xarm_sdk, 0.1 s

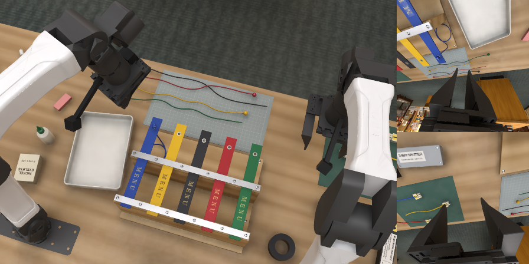R 396 -296 116, 1 -2 -100, 0 100 -2, 75. L 354 166 180, 23 -14 -96, 46 89 -2, 22. Camera 22 -105 917, 39 11 -92, 28 -96 1
right.set_servo_cartesian([396.5, -296.3, 116.1, -178.7, 0.3, -179.8])
right.set_gripper_position(850)
left.set_servo_cartesian([354.5, 165.6, 179.8, -178.7, 15.4, 153.2])
left.set_gripper_position(251)

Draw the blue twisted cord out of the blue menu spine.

left.set_servo_cartesian([343.3, 128.1, 179.8, -179.7, 18.8, 146.9])
